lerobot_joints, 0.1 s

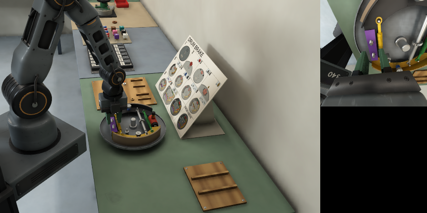R joints 18 17 141 -1 22 -70, 332 -89 85, 0 0 -100, 80 -60 0, 28. Torso joints 587. Base. Camera -394 -749 807, 70 44 -56, 57 -82 7
{"j1.pos": 17.9, "j2.pos": 17.4, "j3.pos": 140.6, "j4.pos": -0.9, "j5.pos": 22.1, "j6.pos": -70.4, "grip.pos": 30, "t1.pos": 587.5, "forward.pos": 0.0, "left.pos": 0.0, "turn_left.pos": 0.0}

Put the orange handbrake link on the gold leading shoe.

{"j1.pos": 9.5, "j2.pos": 19.7, "j3.pos": 134.9, "j4.pos": -0.7, "j5.pos": 25.8, "j6.pos": -73.6, "grip.pos": 30, "t1.pos": 587.4, "forward.pos": 0.0, "left.pos": 0.0, "turn_left.pos": 0.0}
